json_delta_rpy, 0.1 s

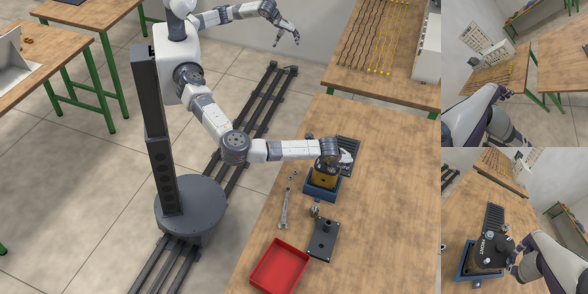R 583 -529 181, 0 -1 -100, 88 47 -1, 4, tips 16 33 124, 16 60 125, 7 45 63, -10 43 56, -22 42 51. L 590 205 298, 0 0 -100, -100 0 0, 96, tips 15 12 123, 21 -106 124, 4 -106 125, -13 -107 122, -28 -104 102. Base. Camera 9 -1438 1372, 9 68 -73, 99 -17 -3

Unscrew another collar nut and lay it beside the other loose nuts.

{"right": {"position": {"x": 0.1, "y": 0.1, "z": 0.3}, "rotation": {"roll": 0.0, "pitch": 0.1, "yaw": 8.9}, "grip": 0.00}}
